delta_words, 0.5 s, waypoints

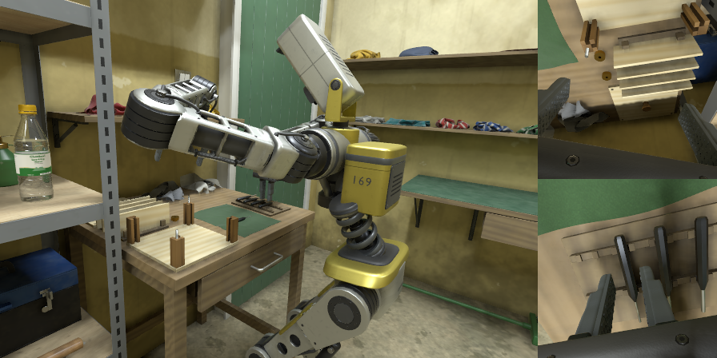R 8 328 1143, 0 100 0, -77 0 64, 26. L -246 147 856, -35 90 25, -82 -17 -55, 110. Base. Camera 1182, 1 22 98, 100 -6 0

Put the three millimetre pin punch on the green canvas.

R right 2 down 26 away 4 tipaway 0 L right 0 B500500500
